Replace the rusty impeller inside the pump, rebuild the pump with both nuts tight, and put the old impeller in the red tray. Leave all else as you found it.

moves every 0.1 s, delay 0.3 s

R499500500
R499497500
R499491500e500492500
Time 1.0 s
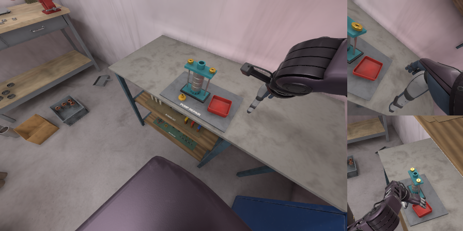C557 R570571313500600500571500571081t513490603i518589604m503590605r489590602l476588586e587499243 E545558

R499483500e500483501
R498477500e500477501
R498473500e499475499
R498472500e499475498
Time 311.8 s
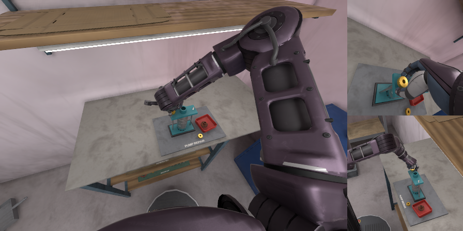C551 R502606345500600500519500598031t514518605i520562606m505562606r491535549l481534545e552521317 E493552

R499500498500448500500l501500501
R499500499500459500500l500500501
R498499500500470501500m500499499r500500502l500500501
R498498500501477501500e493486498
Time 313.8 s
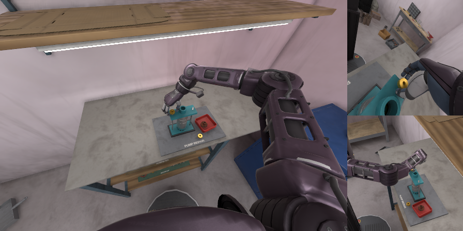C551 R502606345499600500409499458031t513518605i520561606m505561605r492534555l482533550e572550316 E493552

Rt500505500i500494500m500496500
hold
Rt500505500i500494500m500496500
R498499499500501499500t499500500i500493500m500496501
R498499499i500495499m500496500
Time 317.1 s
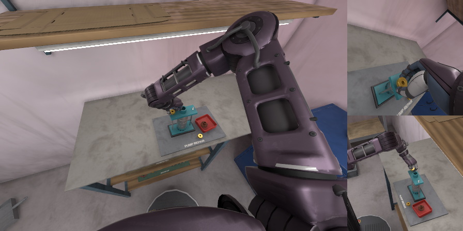C551 R502606345500600501563500577021t513521605i521554606m506555606r492535548l482534543e541522317 E493552

R500500499500453500500i499504499l500499502
R500500497500447500500t500501500i499500500m500501500r500499505l501498503e554512499
R500499498500446500500i499498500m500499500l501499503e568529499
R500499500500447500500i500498500l501499502e565534495
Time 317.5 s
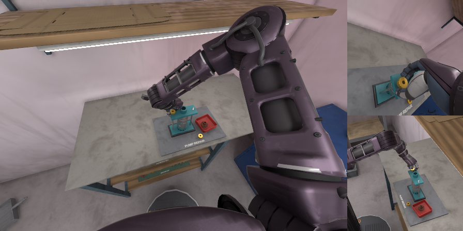C551 R502606346500600500546500589033t513516605i521562605m506561605r492534549l482534545e544520316 E493552

R500500500500447500500l500500501e551525490
R499500499500447500500r500500501l500500501e534510489
R499500499500453501500
R499499499500464501500l500500501
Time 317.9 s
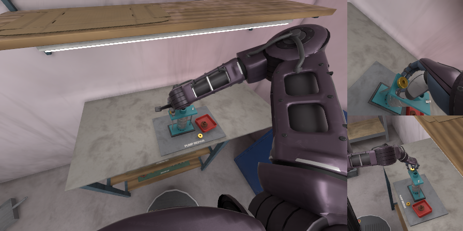C551 R502606345500600500472500596032t513517605i520562605m506562605r492533554l482533548e567528315 E493552

R499499500500473501500l500500501
R499499501501476500500e500501500
R498499502501475500500e516528501
R499500500500469500500e522551502
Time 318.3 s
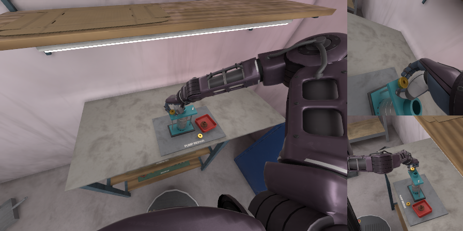C551 R502606345500600500419500558031t513517605i520561605m506561605r492533555l482533549e574528312 E493552

R501500499500463500500
R500500498500458500500
R498499498500452500500
R497499498500457500500
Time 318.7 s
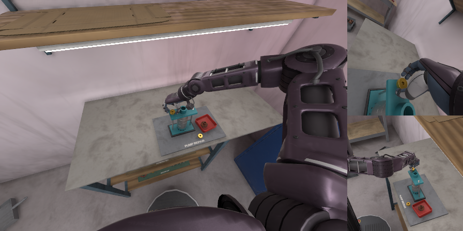C551 R502606346500600500403500524031t513517605i520561605m506561605r492533555l482533550e578536313 E493552

R498499498500476501500
hold
hold
hold
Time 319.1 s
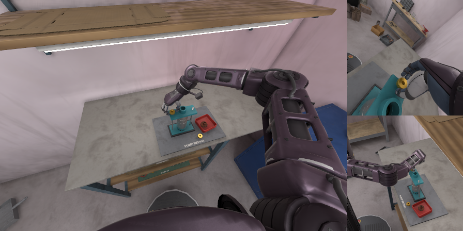C551 R502606345500600500407500464031t513517605i520561605m506561605r492533555l482533550e573549316 E493552

hold
Rt500505500i500496500m500496500
R499500499501501499500
R499500499t500505500i500495500m500496500
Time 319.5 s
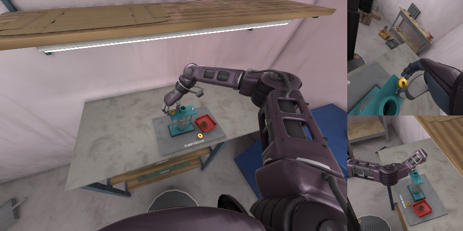C551 R502606345499600500409499458031t513517605i520561605m506561605r492533555l482533550e572550317 E493552

Rt499500500i500495500m500496500
R498500499500501500500i500495500m500496500
R498500499500504500500i500495500m500501500
R499500499500522500500t500505499i499499500m500499500
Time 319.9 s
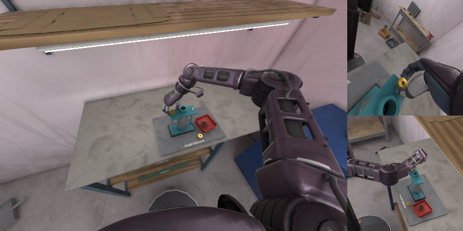C551 R502606345500600500409500459024t513520605i520557605m506558605r492533555l482533550e572550316 E493552

R500500499500540500500t501512498i499498499m500497499r500501499l500500499e523482489
R500499499500544500500t502514497i499497499m499495499r500500497l501500498
R499499498500540500500t502510498e509467492
R498500499500537500500t502509498i499493498m500495498l501500498
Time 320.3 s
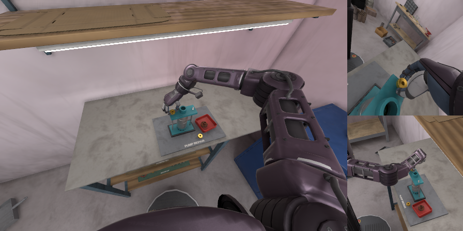C551 R502606345500600500404500471023t512519605i520553606m506556605r492533555l482533550e575549315 E493552

R499499498500534501500t503511497m500494497r500500498l500500498e496469496
R499499498500532501500t503513496i499492497r500500498l500500498
R499499498500531500500t503514496m500493497r500500498l500500498
R499499498500536500500r500500498
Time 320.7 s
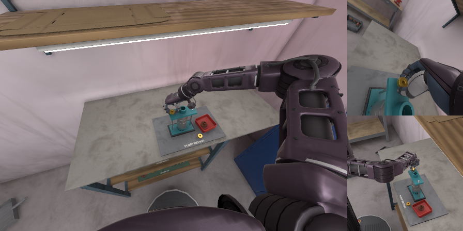C551 R502606346501600501404501529020t512522604i520555606m505556605r492533552l483533548e578536312 E493552

R499499499500545500500i498492498r500500498l500501498
R499499499500552500500t504513497
R498499499501555500500r500501499e471505514
R498499498500554500500e455487514
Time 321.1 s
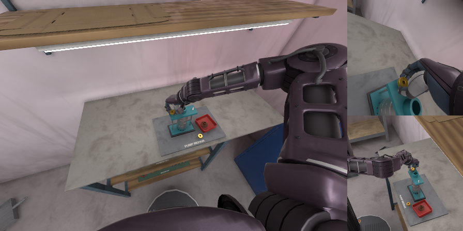C551 R502606345500600500427500569020t511523604i521555605m505556605r492533550l482533545e578534312 E493552

R498499498500554500500e442470510
R499499498500554499500i498490497r499501499l500501499e434463504
R499499498500555499500e432465497
R499498498500541499500e449477495
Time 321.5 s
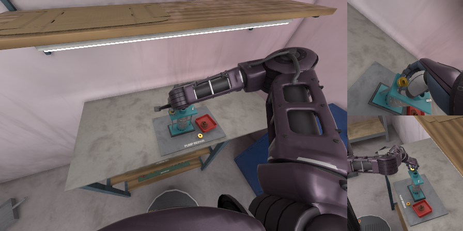C551 R502606345499600500494500600020t512523604i520555606m505556605r492534548l482534544e566535317 E493552

R499498498500521499500
hold
Rr500501499
hold
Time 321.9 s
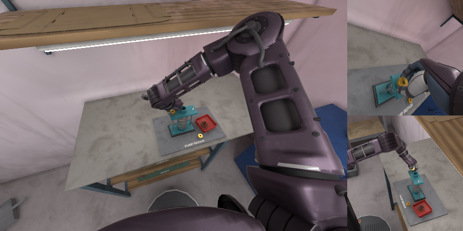C551 R502606345499600501559500580020t512523604i520555606m505556605r491535548l482535543e542522317 E493552

hold
Rt501509498i499493498m500495499
R499499498500499500500t500503500i500498500m500499500
Rt500499500i500501500m500501500
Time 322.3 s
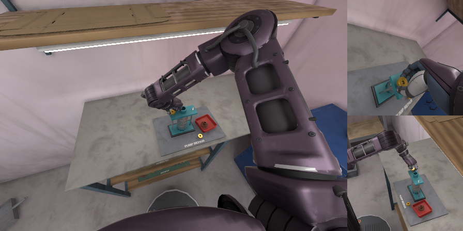C551 R502606345500600500564500577020t513523605i520555606m505555605r491536547l482535543e540522317 E493552

R499499498500496500500t500497500i500503500m500503500
R499499499500479500500t500495500i499505500m500505500
R499499499500459500500e525491496
R500500498500449500500r500500501e543502497
R500500497500447500500m500500499l500498502e561522499
